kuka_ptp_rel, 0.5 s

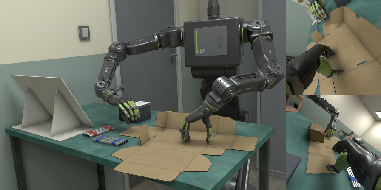R joints 74 56 -109 71 -5 49 71, 503 -248 56, 10 45 -89, 32 83 46, 60, tips 15 9 124, 21 84 125, 4 84 125, -12 85 122, -28 87 109. L joints 53 16 -49 58 76 -73 -62, 551 62 18, 0 2 -100, -7 100 2, 61, tips 15 -9 125, 21 -84 125, 4 -86 125, -12 -85 121, -27 -84 111. Torso joints 422. Base. Camera 1549 375 399, -86 -46 -19, -46 88 -6

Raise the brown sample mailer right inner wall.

R: PTP_REL {A1 -2.46, A2 -2.11, A3 -0.03, A4 -6.81, A5 -0.09, A6 7.28, A7 -2.01}
R: GRIP(59.7)
L: GRIP(59.0)
L: SET_middle({middle_x -0.2, middle_y 1.1, middle_z -0.1})
